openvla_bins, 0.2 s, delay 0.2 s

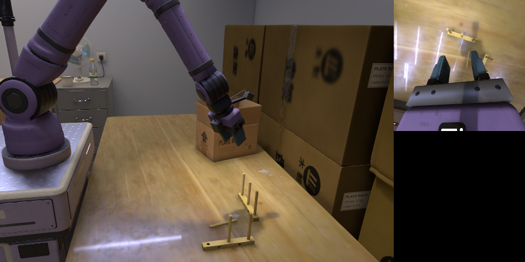R 116 20 912, 39 76 53, 61 21 -76, 46. Camera 605, 2 -94 -34

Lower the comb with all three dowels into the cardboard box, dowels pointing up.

146 155 145 125 113 133 117
